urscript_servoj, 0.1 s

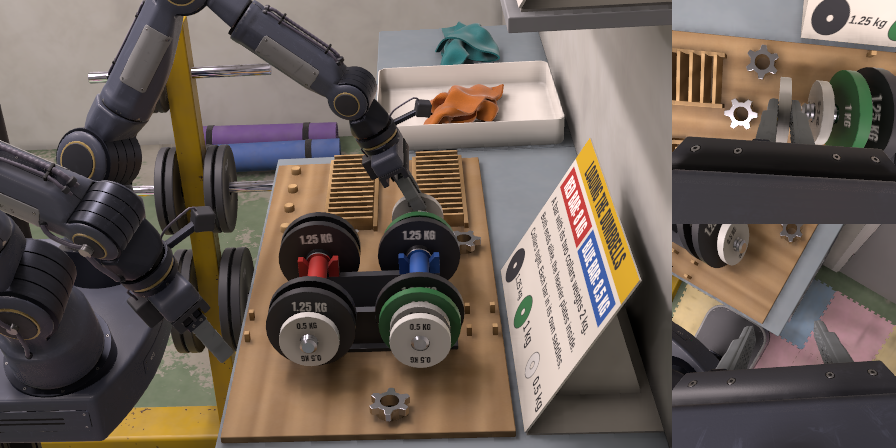R joints 5 -17 -17 121 -1 54 -60, 328 -319 1072, 36 25 -90, 57 -82 0, 69. L joints -20 35 -22 94 -17 28 14, 590 200 970, 43 0 -90, 0 -100 0, 13. Torso joints 518. Base. Camera 607 -1432 1853, -8 87 -49, 100 6 -7
servoj([0.0937, -0.2957, -0.2917, 2.1067, -0.0154, 0.9501, -1.0544]) # right
rq_move(96) # right
servoj([-0.3521, 0.6118, -0.3809, 1.6488, -0.2968, 0.4919, 0.2399]) # left
rq_move(225) # left
set_torso([0.518])
set_base([0.000, 0.000, 0.0000])

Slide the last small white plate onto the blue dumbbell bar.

servoj([0.0935, -0.2961, -0.2926, 2.1074, -0.0147, 0.9500, -1.0557]) # right
servoj([-0.3788, 0.6333, -0.3903, 1.6536, -0.3009, 0.4745, 0.2709]) # left
rq_move(239) # left
set_base([0.000, 0.000, -0.0001])
